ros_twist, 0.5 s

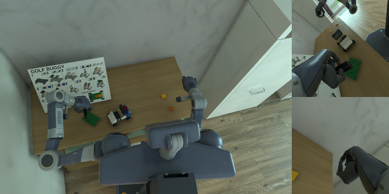R 520 -207 151, 50 0 -87, 86 9 50, 0, tips 17 40 106, 20 51 107, 7 44 67, -10 42 60, -22 40 55. L 362 400 105, 0 1 -100, -24 97 1, 3, tips 18 -34 106, 19 -59 108, 6 -45 63, -10 -42 56, -22 -42 51. Base. Camera -162 173 1268, 46 -10 -88, -6 -99 9

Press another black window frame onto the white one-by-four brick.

right_twist: {linear: {x: 0.000, y: 0.000, z: 0.000}, angular: {x: 0.00, y: 0.00, z: 0.00}}
right_gripper: {position: 0.000}
right_thumb: {thumb_x: 0.000, thumb_y: 0.000, thumb_z: 0.000}
right_index: {index_x: 0.000, index_y: 0.000, index_z: 0.000}
right_middle: {middle_x: 0.000, middle_y: 0.000, middle_z: 0.000}
right_ring: {ring_x: 0.000, ring_y: 0.000, ring_z: 0.000}
right_little: {little_x: 0.000, little_y: 0.000, little_z: 0.000}
left_twist: {linear: {x: -0.028, y: -0.259, z: 0.013}, angular: {x: 0.01, y: -0.01, z: 0.35}}
left_gripper: {position: 0.000}
left_thumb: {thumb_x: 0.000, thumb_y: 0.000, thumb_z: 0.000}
left_index: {index_x: 0.000, index_y: 0.000, index_z: 0.000}
left_middle: {middle_x: 0.000, middle_y: 0.000, middle_z: 0.000}
left_ring: {ring_x: 0.000, ring_y: 0.000, ring_z: 0.000}
left_little: {little_x: 0.000, little_y: 0.000, little_z: 0.000}
cmd_vel: {linear: {x: 0.000, y: 0.000}, angular: {z: 0.000}}
